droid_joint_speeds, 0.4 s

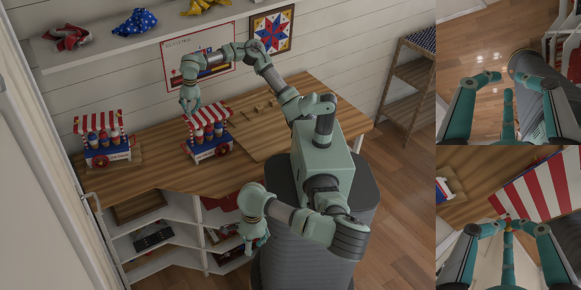R joints -39 137 42 82 -84 97 27, 529 -347 298, 10 6 -99, -84 55 -5, 12, tips 0 -14 146, 11 7 145, -13 7 146. L joints -2 127 20 128 -80 95 -33, 304 337 278, 0 0 -100, 69 -73 0, 30, tips 0 23 147, 20 -11 146, -20 -12 147. Torso joints 320. Base. Camera 374 1053 1395, 2 -73 -68, -100 1 -4

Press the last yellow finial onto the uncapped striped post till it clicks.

[0.00, 0.00, -0.01, -0.01, 0.01, 0.00, -0.01, 1.00, 0.000, 0.000, 0.000, 0.000, 0.000, 0.000, 0.000, 0.000, 0.000, 0.00, 0.00, 0.00, 0.00, 0.00, 0.00, 0.00, 0.79, 0.000, 0.000, 0.000, 0.000, 0.000, 0.000, 0.000, 0.000, 0.000, 0.000, 0.000, 0.000, 0.000]
